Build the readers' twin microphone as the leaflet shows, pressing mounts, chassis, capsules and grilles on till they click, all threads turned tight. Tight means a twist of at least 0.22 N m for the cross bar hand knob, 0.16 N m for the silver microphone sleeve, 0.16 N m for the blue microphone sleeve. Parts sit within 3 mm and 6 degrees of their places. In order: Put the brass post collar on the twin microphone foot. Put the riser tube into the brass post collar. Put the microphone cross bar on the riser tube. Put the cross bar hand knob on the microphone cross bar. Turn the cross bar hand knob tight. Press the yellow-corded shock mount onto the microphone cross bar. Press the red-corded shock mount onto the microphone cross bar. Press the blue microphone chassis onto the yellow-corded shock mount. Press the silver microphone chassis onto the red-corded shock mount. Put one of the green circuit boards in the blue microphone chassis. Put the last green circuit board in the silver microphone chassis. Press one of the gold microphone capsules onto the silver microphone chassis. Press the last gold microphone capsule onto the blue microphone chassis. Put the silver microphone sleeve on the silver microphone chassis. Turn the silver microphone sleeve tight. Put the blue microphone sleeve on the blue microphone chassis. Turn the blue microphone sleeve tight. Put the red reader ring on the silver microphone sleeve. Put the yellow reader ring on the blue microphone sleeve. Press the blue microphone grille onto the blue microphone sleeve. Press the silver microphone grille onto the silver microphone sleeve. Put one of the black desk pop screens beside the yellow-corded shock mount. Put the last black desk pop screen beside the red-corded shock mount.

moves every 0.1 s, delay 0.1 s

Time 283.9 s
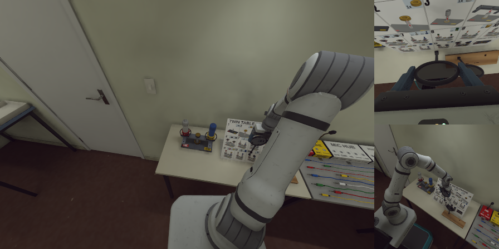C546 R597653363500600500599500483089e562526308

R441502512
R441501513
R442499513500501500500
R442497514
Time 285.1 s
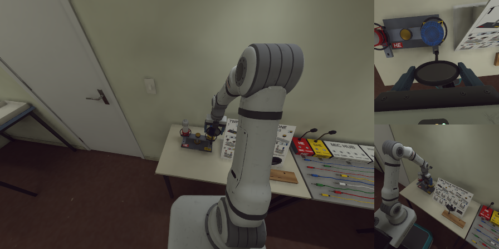C546 R538650377501600499598499482089e537525312

hold
hold
R500507501500501501500
R500512501499501501500
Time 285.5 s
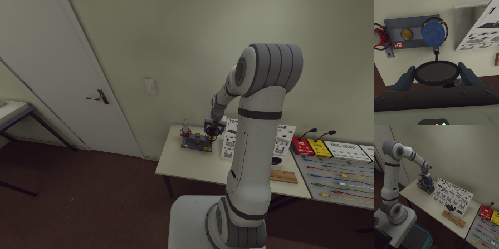C546 R538651377500600500598500482089e537525313

R500512501
R500508501
R500506499
R500506499
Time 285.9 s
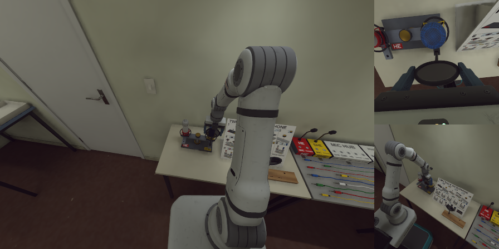C546 R538655378499600499598500481089e537527316

R500508500
R500510500
R500507500
hold
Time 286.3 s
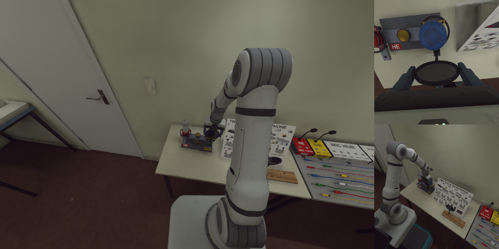C546 R538658378499600499598500481089e537528318

hold
R500502500499500500510
hold
hold
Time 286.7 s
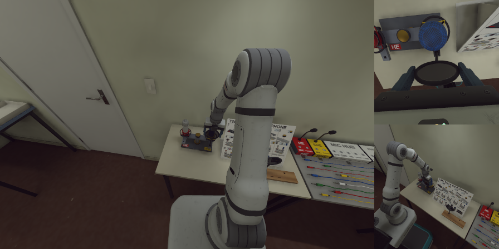C546 R538658378499600498598500481093e537529318

hold
hold
hold
hold
